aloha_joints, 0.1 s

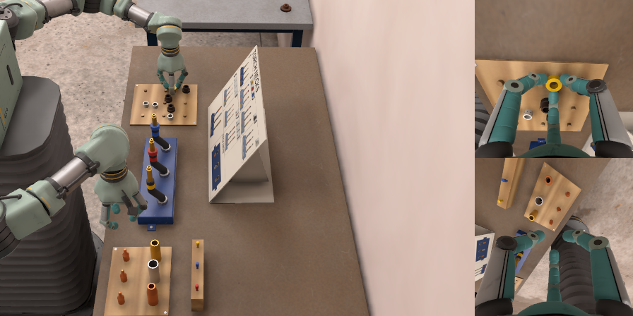R joints 111 63 -100 114 -116 117 11, 422 -337 259, 0 0 -100, -100 0 0, 34, tips 0 -26 147, 22 13 146, -22 13 146. L joints 68 59 -82 85 -129 93 31, 500 422 23, 0 0 -100, 85 53 0, 24, tips 0 20 147, 17 -10 147, -17 -11 147. Torso joints 337. Base. Camera 627 -1221 1375, 5 69 -72, 100 -3 3
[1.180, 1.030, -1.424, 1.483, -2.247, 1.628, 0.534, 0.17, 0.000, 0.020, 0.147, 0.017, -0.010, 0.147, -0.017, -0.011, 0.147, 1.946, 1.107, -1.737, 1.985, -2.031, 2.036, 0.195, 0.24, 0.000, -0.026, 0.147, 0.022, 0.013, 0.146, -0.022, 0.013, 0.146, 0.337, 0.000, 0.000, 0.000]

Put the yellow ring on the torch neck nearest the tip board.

[1.179, 1.028, -1.424, 1.483, -2.248, 1.627, 0.535, 0.05, 0.000, 0.015, 0.144, 0.008, -0.005, 0.142, -0.009, -0.005, 0.142, 1.946, 1.107, -1.737, 1.985, -2.031, 2.036, 0.195, 0.24, 0.000, -0.025, 0.146, 0.022, 0.012, 0.146, -0.022, 0.013, 0.146, 0.337, 0.000, 0.000, 0.000]
